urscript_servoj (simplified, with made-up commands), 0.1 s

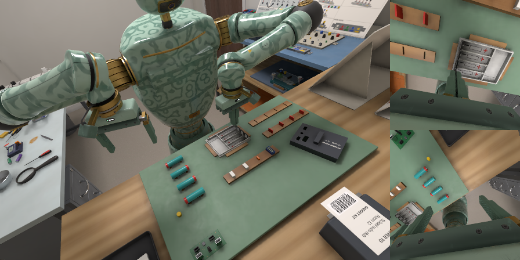R joints 133 65 -94 123 -113 127 -143, 411 -284 199, -1 0 -100, -38 -93 0, 110. L joints 115 25 -101 123 123 -95 125, 395 60 58, 0 0 -100, -1 -100 0, 2. Torso joints 209. Base. Camera 822 -239 533, -69 23 -68, 48 86 -20
right: servoj([2.3135, 1.1367, -1.6416, 2.1468, -1.9667, 2.2223, -2.4989])
right: rq_move(0)
left: servoj([2.0097, 0.4313, -1.7595, 2.1466, 2.1545, -1.6576, 2.1827])
left: rq_move(251)
set_torso([0.209])
set_base([0.000, 0.000, 0.0000])

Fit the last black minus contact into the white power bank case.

left: servoj([2.0042, 0.4336, -1.7628, 2.1495, 2.1461, -1.6551, 2.1832])
left: rq_move(255)
set_base([0.000, 0.000, -0.0001])
